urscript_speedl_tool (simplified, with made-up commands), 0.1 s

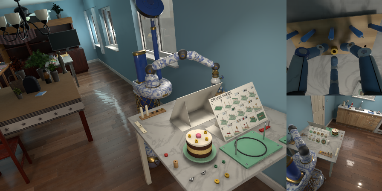R 588 835 1698, 1 100 0, -7 0 -100, 32, tips 0 -24 147, 21 12 147, -20 12 147. Base. Camera 876, -7 41 91, 99 16 0

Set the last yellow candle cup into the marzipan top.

speedl(in_tool([0.000, -0.004, 0.003, 0.00, 0.00, 0.00]), a=5)
rq_move(197)
set_thumb([0.000, 0.000, 0.000])
set_index([0.000, 0.000, 0.000])
set_middle([0.000, 0.000, 0.000])
set_base([0.000, 0.000, 0.00])
